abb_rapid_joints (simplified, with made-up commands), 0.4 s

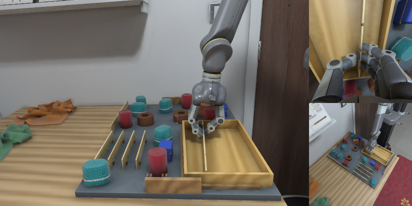R joints -20 39 0 119 -13 17 20, 526 160 65, 13 1 -99, 99 6 13, 0, tips 0 -12 175, 30 9 178, 0 9 177, -30 9 178. Torso joints 809. Camera 504 932 423, 23 -92 -31, -97 -22 -6
MoveAbsJ [-19.8,39.3,0.3,118.9,-12.6,17.2,20.0], v10, fine, tool0;
g_MoveTo 0.0;
Set_thumb [0.0,-11.6,175.3];
Set_index [30.3,9.3,177.7];
Set_middle [0.0,9.4,177.4];
Set_ring [-30.3,9.2,178.0];
Set_torso [809.4];

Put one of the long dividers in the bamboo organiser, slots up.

MoveAbsJ [-17.4,39.8,2.3,118.2,-13.9,17.1,16.4], v30, fine, tool0;
Set_thumb [0.0,15.8,159.8];
Set_index [30.3,-5.6,170.8];
Set_middle [0.0,-4.4,170.9];
Set_ring [-30.3,-6.5,171.1];
